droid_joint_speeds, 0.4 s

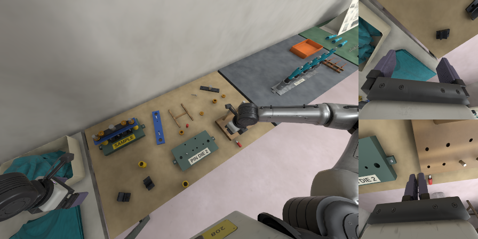R joints 82 81 -113 129 69 -68 46, 329 -385 97, 0 0 -100, 11 -99 0, 6. L joints 112 75 -123 135 86 -78 9, 349 333 212, 0 0 -100, -76 -65 0, 94. Torso joints 370. Base. Head -24 62. Camera 218 -26 700, 42 -19 -89, -41 -91 0

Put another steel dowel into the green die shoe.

[0.07, -0.56, -0.03, 0.26, -0.08, -0.16, 0.81, 1.00, 0.00, 0.00, 0.00, 0.00, 0.01, 0.00, 0.00, 0.00, -0.002, 0.000, 0.000, 0.000, 0.00, 0.00]
